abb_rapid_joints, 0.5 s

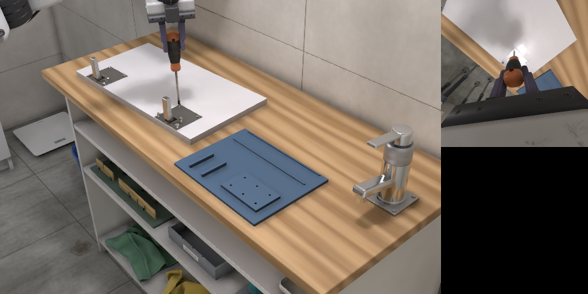R joints -61 103 88 63 79 97 96, 800 305 197, 0 0 -100, 99 -16 0, 31. Torso joints 609. Camera 481 -944 778, 27 78 -57, 94 -35 -4
MoveAbsJ [-60.8,102.6,88.3,63.0,79.5,97.1,96.3], vmax, fine, tool0;
g_MoveTo 31.2;
Set_torso [608.8];

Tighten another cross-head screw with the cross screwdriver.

MoveAbsJ [-61.4,101.0,85.8,63.5,81.9,98.5,162.6], vmax, fine, tool0;
g_MoveTo 21.7;
